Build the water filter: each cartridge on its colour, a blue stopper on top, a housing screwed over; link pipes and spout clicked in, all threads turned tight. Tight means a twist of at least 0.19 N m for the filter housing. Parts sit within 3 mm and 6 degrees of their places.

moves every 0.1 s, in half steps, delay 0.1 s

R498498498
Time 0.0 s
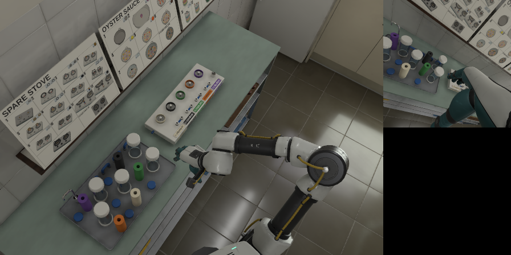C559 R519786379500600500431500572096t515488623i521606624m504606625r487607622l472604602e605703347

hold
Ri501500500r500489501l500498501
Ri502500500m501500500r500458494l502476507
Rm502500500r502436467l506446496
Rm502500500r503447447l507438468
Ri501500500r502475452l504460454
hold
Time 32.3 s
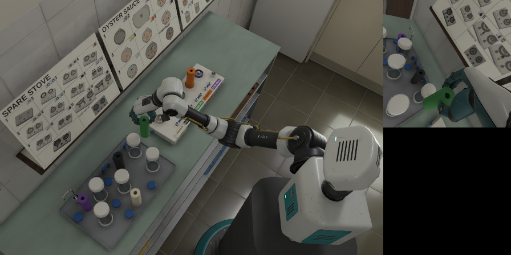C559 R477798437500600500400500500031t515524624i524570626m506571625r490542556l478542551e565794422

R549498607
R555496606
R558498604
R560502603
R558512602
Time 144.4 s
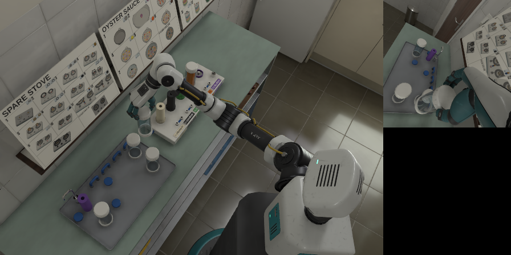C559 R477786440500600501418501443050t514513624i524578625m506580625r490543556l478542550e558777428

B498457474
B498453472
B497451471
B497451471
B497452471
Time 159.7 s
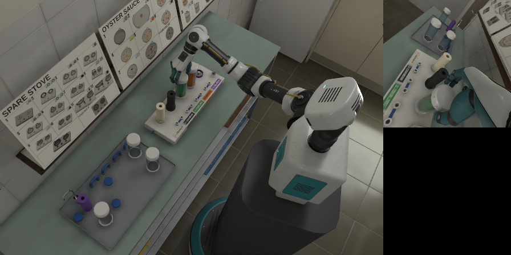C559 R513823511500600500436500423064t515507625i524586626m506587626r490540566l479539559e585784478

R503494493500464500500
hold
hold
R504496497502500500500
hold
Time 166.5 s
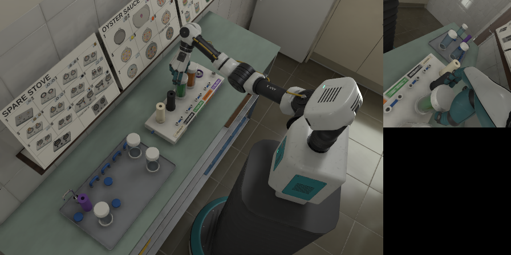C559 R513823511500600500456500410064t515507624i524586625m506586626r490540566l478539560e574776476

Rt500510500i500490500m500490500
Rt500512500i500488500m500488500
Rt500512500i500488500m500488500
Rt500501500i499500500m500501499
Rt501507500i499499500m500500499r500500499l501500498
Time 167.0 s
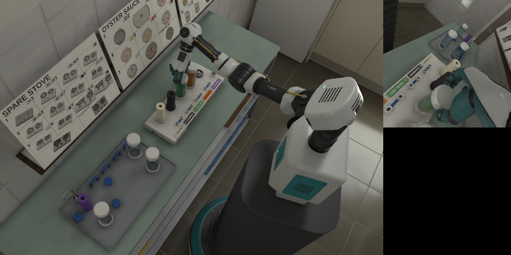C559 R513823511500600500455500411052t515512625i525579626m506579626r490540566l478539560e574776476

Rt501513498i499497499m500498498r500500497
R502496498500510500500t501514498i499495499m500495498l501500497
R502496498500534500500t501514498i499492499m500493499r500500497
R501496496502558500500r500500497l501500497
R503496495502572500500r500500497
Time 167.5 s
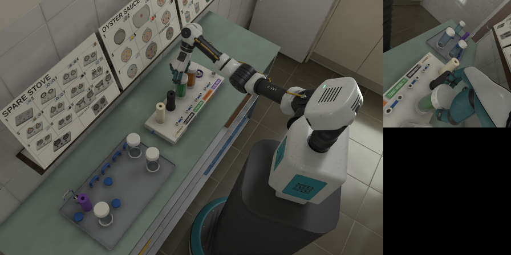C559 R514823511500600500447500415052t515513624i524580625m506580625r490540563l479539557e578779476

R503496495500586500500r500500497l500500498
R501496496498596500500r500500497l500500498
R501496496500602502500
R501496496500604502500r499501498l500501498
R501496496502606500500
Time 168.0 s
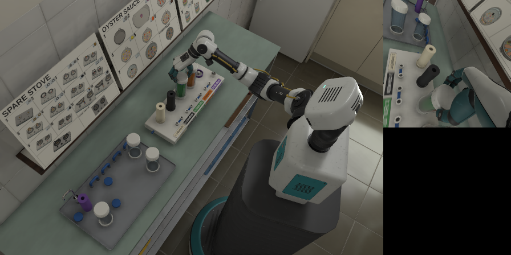C559 R514823511501600500404501472051t514513624i524579625m506579625r491540559l479540554e601792477

R501498496500608500500
R501498496500610500500r500501499l500501498
R501496496502610500500
R502496498502610498500
R501496496502610498500t504513498r500501499
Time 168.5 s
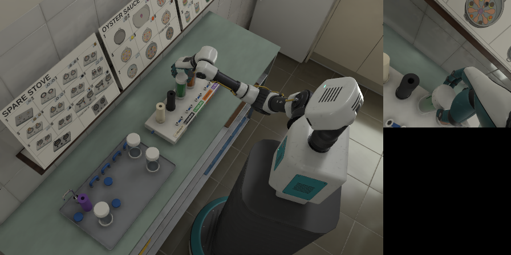C559 R514823511499600499419500559051t513513624i524580625m506580626r490541557l478541551e601805464

R501496496499610496500
R501496496499610496500
R501496496499610496500
R501496496502610498500
R499496496500610498500
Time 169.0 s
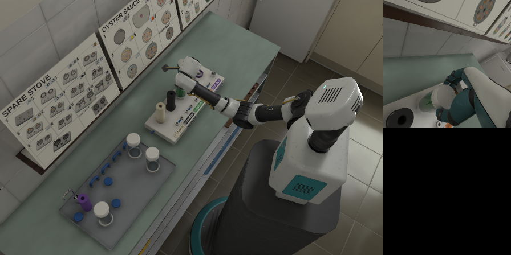C559 R514823511499600499500501600051t515513624i524580625m506580625r490542556l478541551e579804449

R499496496500604498500
R501496496499566496500
R501494494499530496500
hold
hold
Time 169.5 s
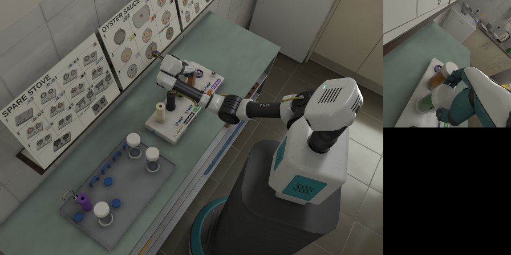C559 R514823511500600500562500578051t515513624i524580625m506579625r490542556l478541551e564793448

hold
Rt500507500i499496500m500497500r500501500
Rt499500500i500499500m500499500r500500499
Rt500498500i500502500m500502500r500499500
Rt500496500i500504500m500504500r500499500
Rt500494500i500505500m500506500r500499502l500499501
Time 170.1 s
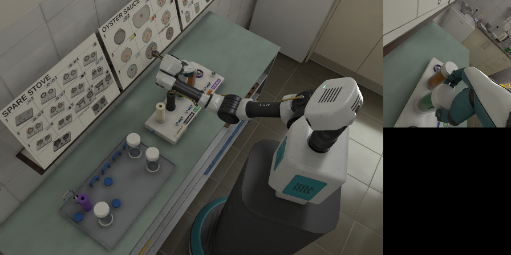C559 R514823511501600500562500578055t515512624i524582626m506582626r490541556l478541551e564792448

R502496498t500496500i499505500m500505499r500499503l500499503
Ri500502499m500502499r500499507l501497504
Ri499500500l501499506
R502498500500478502500i500499500l500500504
R502498498500438502500r500500502l500500503
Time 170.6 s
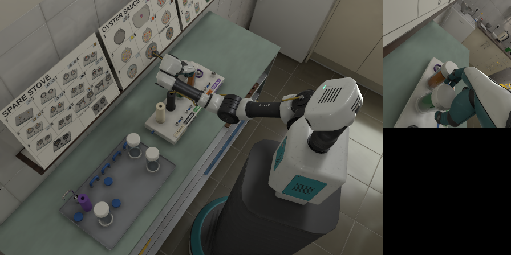C559 R514823511500600500562500579064t515508624i524586625m506586625r490540563l479539556e564792448

R504498497500406500500r500500502l500500502
R504496497500394500500r500500502
R504496497500392500500r500500502l500500502
R502496498500392500500
R500496498500392500500
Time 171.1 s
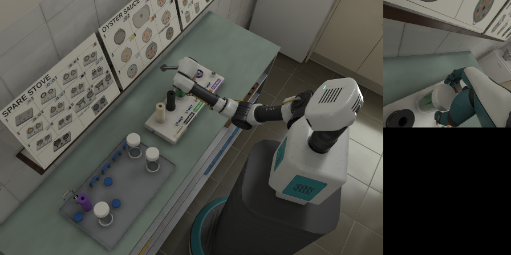C559 R514823511501600500486501599063t515508624i524586625m506586625r490540565l478539559e580805449

R500496498500392502500
R501496496500392502500
R501496496498392502500
R502496498498390500500
R502496498498392500500
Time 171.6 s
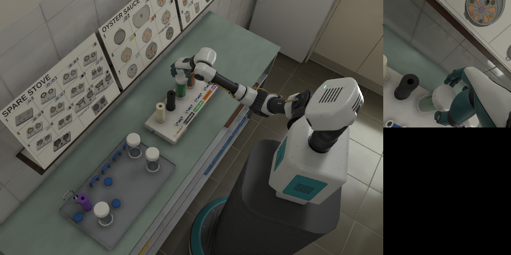C559 R514823511501600501412500547063t515508624i524586625m506586625r490540566l478539560e601804464

R502496498498394500500
R500496500498394500500
R500496500498396500500
R500496500496398501500
R500494498498404500500
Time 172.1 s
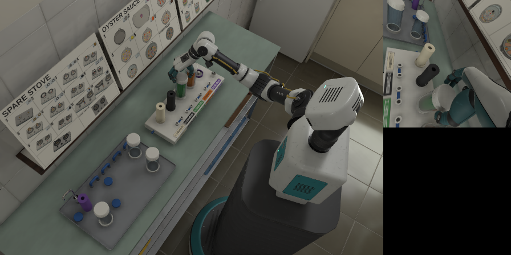C559 R514823511501600501408501460063t515508624i524586625m506586625r490540566l478539560e599792477

R500494498498412502500
R501496496500424502500
R503496495500436500500
R503494493500462500500
hold
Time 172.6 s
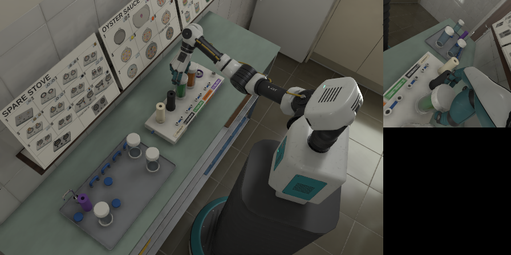C559 R513823511500600500453500412063t515508624i524586625m506586625r490540566l478539560e577778476

R506496497502498500500
hold
Rt500504500i500498500m500498500
Rt500513500i500488500m500488500
Rt500513500
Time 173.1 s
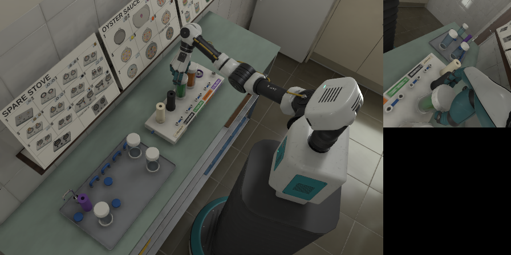C559 R514823511500600500456500410061t516509624i524585625m506585625r490540566l478539560e575776476

Rt499501500i500493500m500492500
Rt500505500i500502500m500502500l501500499
Rt500511499i499500499m500500499r500500497l501500497
Rt500516499i499498500m500499499
R501496496500520500500t500514499m500497499
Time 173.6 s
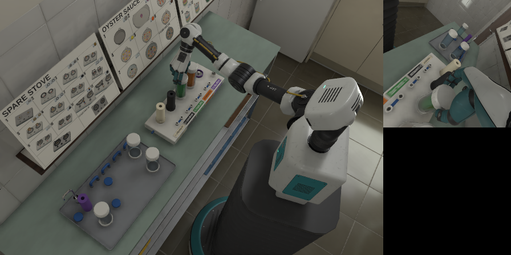C559 R514823511500600500455500411053t516513624i524581625m506581625r490540564l479539558e575776476

R499496496500546500500t500514499i500493500m500493499r500500497l501500497
R501496496500564500500
R501496496500578500500i499493499r500500497
R501496496500590500500t501514498m500494499r500500497l500500498
R501496496500600502500l500500498
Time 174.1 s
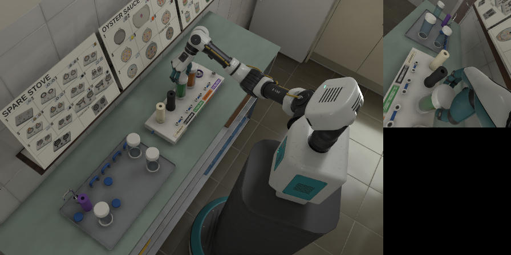C559 R514823511501600501420501440052t515513625i524580626m506580625r491540560l480539555e588786478

R501496496500604502500
R499496496500606502500t502514498r499501498l500501498
R499496494500606500500
R499496496500608500500
R499496496500610500500
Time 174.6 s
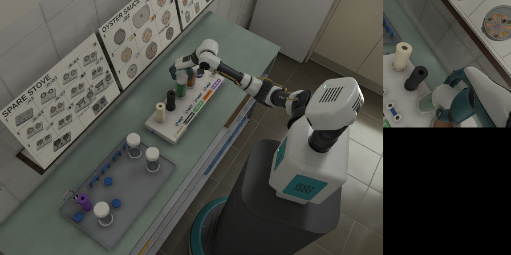C559 R514823511500600500403500525052t515514624i524580625m506581625r490540557l479540552e605798473

R499496496500608500500r500502499l500501499
R499496496500610498500
R500498498500610498500
R500496498502610498500
R501496496502610498500
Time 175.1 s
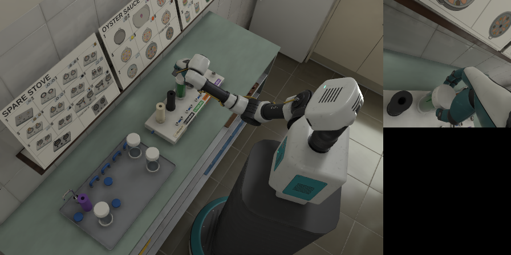C559 R514823511499600499462500592052t515514624i524580625m506580625r490542556l478541551e591807455

R501496496499610496500
R501496496499610496500
R501496496499610496500
R501496496500590498500
R501496496500552498500
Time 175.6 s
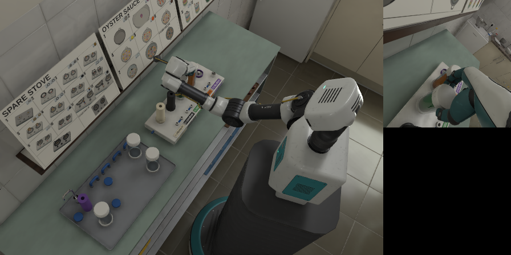C559 R514824511500600500551500586052t515514624i524580625m506581625r490542556l478541551e569798447

hold
Rt503514499r500501499l500501500
hold
hold
hold
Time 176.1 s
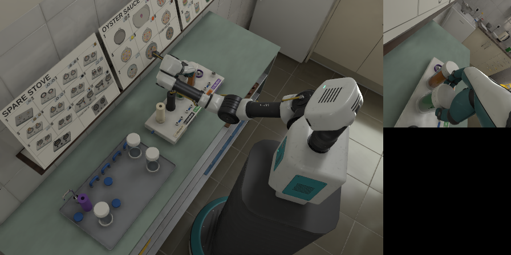C559 R514824511500600500562500578052t516514625i524581625m506581625r490543556l478542551e564792448

hold
R500496498500502500500
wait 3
Rt501507499i500496500m500496499
Rt500501500i500499500m500499500
Rt500498500i500502500m500502500
Rt500496500i500504500m500504500
Rt500494500i500505500m500505500r500499502l500499501
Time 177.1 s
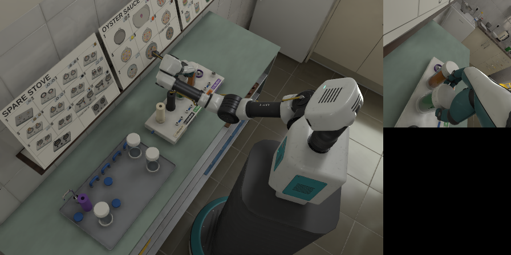C559 R513824511500600500563500578054t516513625i524582625m506582625r490543556l478542551e564792448

Rm500504500r500498504l500498504
Rt500497500i500501500m500501500l501497504
Rr500499506l501498505
R503496495500480500500
R502496498500440500500r500500504l500500503
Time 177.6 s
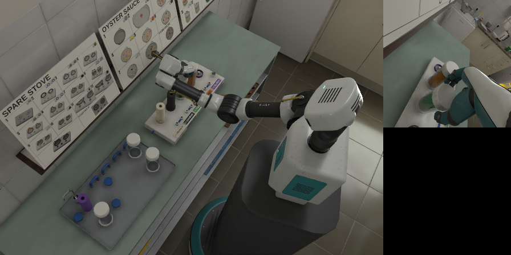C559 R513824511500600500563500578064t516507625i524586626m506586625r490541560l478539555e563792448

R504498497500406500500t499500500l500500503
R504496497500390502500r500500502l500500502
R504496497500388502500r500500502
R502496498500386502500l501500501
R500496498500388500500r500499501
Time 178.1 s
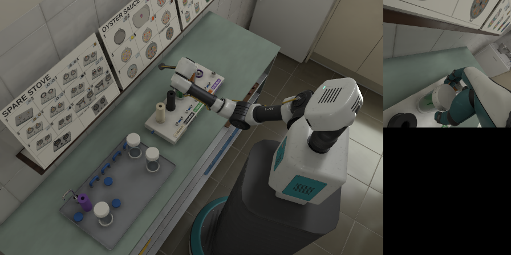C559 R514824511500600499495501600064t515507625i524586626m506586625r490541565l478539559e580805449

R500496498500388500500
R500496498500390502500
R501496496498388502500
R501496496498390502500
R502496498498392500500
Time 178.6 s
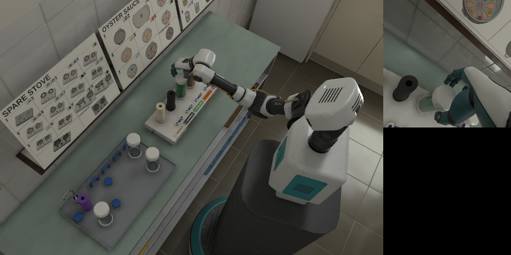C559 R513824511501600501415501552064t515507625i524586626m506586625r490540566l479539560e601804465

R502496498498394500500
R500494500498394500500
R500494500498394502500
R500496500496396501500
R500496498498400500500
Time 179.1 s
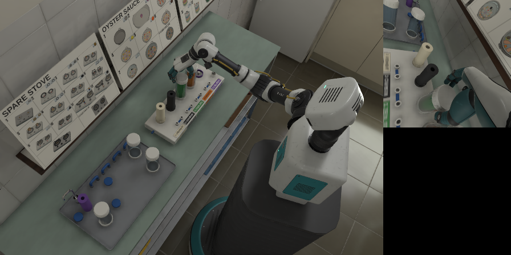C559 R514824511501600501407501465064t515507625i524586626m506586625r490540566l479539560e599792477

R499494496498418500500
R501494494500436500500
R503494495500448500500
R504494497500452500500
R504494497500460500500
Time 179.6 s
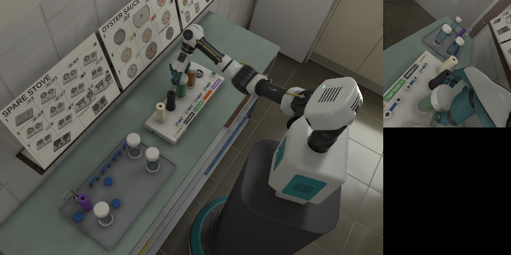C559 R513824511500600500449500414064t515507625i524586626m506586625r490540566l479539560e577779476

hold
R503496493502492500500
R503496495
hold
hold
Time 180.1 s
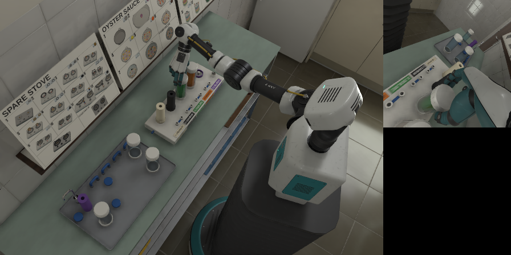C559 R513824511500600500466500406064t515507625i524586626m506586625r490540566l479539560e569770475

hold
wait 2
R505494493
R507494493
hold
hold
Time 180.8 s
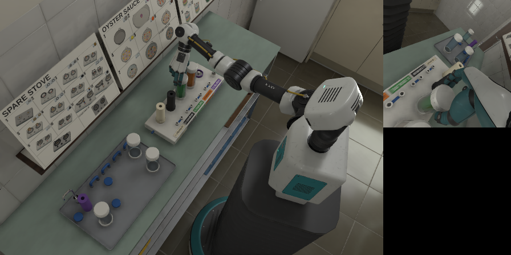C559 R513823511500600500465500406064t515507625i524586626m506586625r490540566l479539560e569771475

hold
Rt500504500i500496500m500495500
Rt500511500i500488500m500488500
Rm500488500
R503496495t500500499i500501500m500501500
Rt501507499i499501499m500500499r500500499l500500499
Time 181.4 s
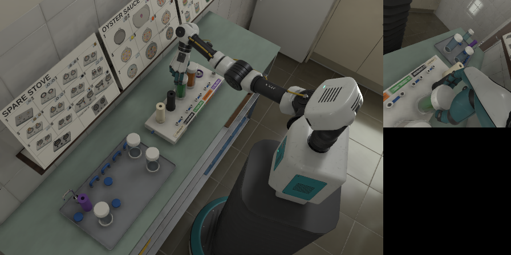C559 R514823511500600500465500406053t515511625i524578626m506579626r490540566l479539560e570771475

Rt501515498i499497499m500496498r500500497l500500497
R503496495500502500500t501520498i499492499m500492498
R501496496500518500500m500492498r500500497
R501496496502538500500t501521497i499489499m500488498r500500497l501501497
R503496495502550500500
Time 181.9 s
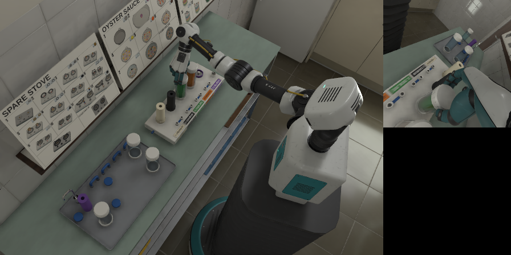C559 R514824511500600500462500408051t515513624i524579625m506580625r490540563l479539557e571773475

R503496495500554502500r500500497
R503496495500570500500t502521497r500500497l500500498
R501496496500588500500
R503496495500600500500r500501497l500500498
R503496495500602502500
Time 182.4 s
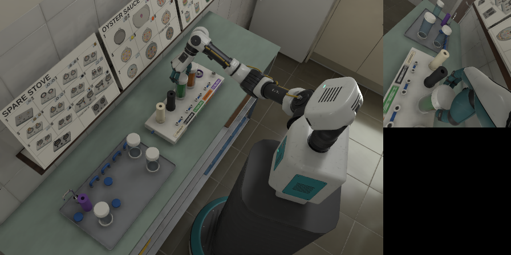C559 R514824511501600501419501441051t514513624i524578625m506579625r491540559l479540553e592788478

R503496495500606502500
R501496496500606500500t504521497r499501499l500501499
R501496496500608500500
R501496496502608500500
R501496496502610498500t505521497r500502499l500501499
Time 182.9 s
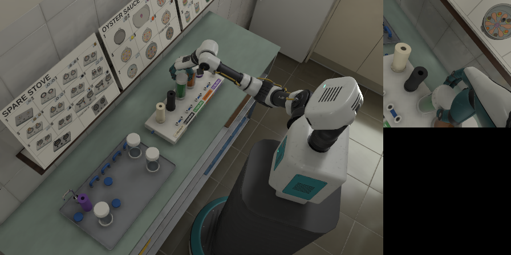C559 R514824511500600499403500526051t513513624i524579625m506579626r490541557l479541552e605800471

R501496496500610498500
R501496496500610498500
R501496494502610498500
R501496494501612496500
R501496494499610496500
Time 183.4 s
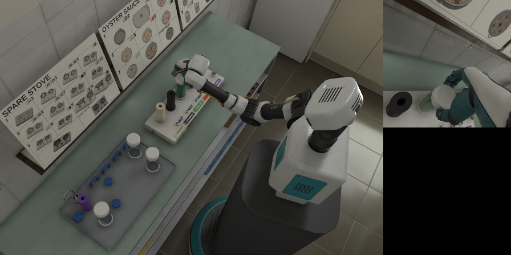C559 R514824511499600499464500593051t514514624i524579625m506580626r490543556l478542551e588807453

R501496494499610496500
R503496493500610498500t508520497m499487497
R503496493500586498500
R505496493499546496500t514519497i496489498
Rt518519497
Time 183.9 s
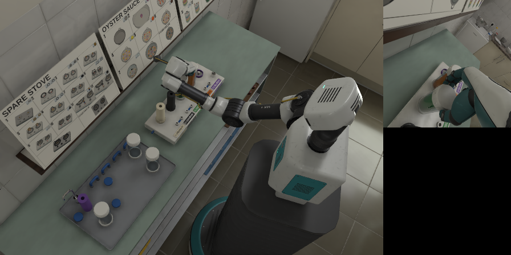C559 R514824511499600500548501588050t506515624i526579625m507581626r490543556l478542551e568797447

R501494494500506498500t520519497i496488498
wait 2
Rt513514499i497491499m499491498
Rt504504500i499497500m500497500
Rt500499500i500501500m500501500
Rt500496500i500503500m500504500
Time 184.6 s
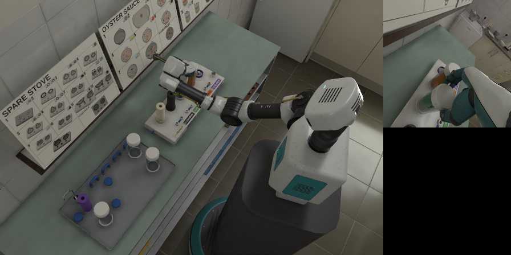C559 R514824511499600500552500585050t506515623i526580626m506580626r490543556l478542551e567796447

Rt501494500i500505500m500505500
R501496496t506490501i498508500m500508500r500499502l500499501
Rt507494501i497508500r500498506l500498505
Ri498503500m500502500r500498505l500498504
R502494498t504500500i499499500m500499499r500497505l501499506
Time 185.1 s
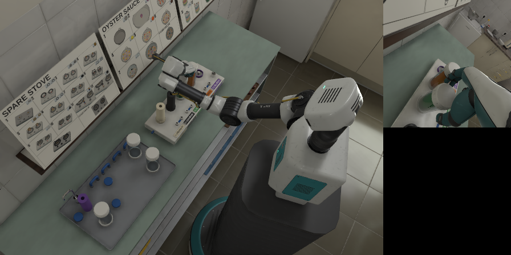C559 R514824511500600500554500584069t512505624i524590626m506589626r490541559l478540553e566795447

R502482498500498500500r500498503
R497466492500494500500r500499503l501500504
R489448484500486500500l500500502
R476444468500478500500r500500502
R459452448500472500500r500501501
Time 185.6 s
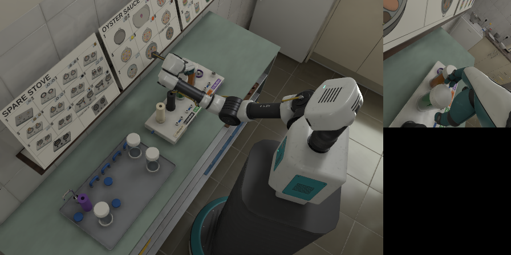C559 R512817509500600500548500587067t514506624i524588626m506587625r490539564l479539559e565794447

R441472429500470500500r500501501
R439498415500470500500r500501501
R444520410500472500500
R452534411500470500500
R456538410500470500500
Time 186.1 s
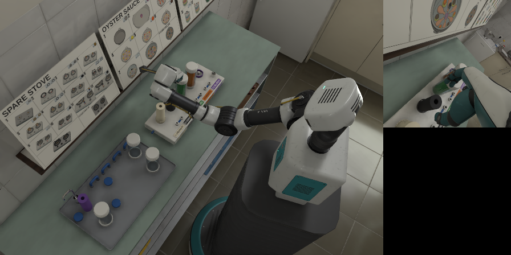C559 R498815491500600500525500597067t514506624i524588626m506587625r490540566l478539559e560794435

R457528412500470500500
R456514418500474502500
R463502439500482502500
R477498459
R488496480
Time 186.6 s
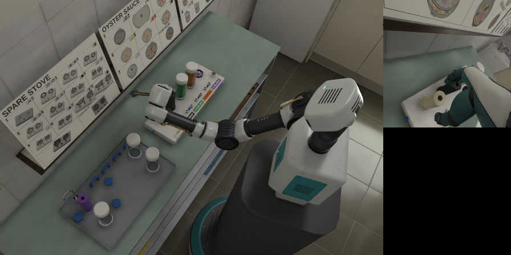C559 R488821472500600500504500600067t514506624i524588626m506587625r490540566l478539559e559796420

hold
hold
R502496498500498500500
hold
hold
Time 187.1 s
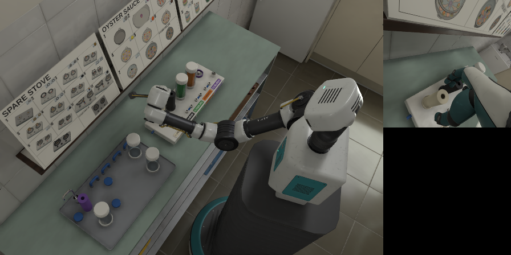C559 R487821471500600500504500600067t514506624i524588626m506587625r490540566l478539559e558795419

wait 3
R502498500
hold
hold
R500496498
hold
hold
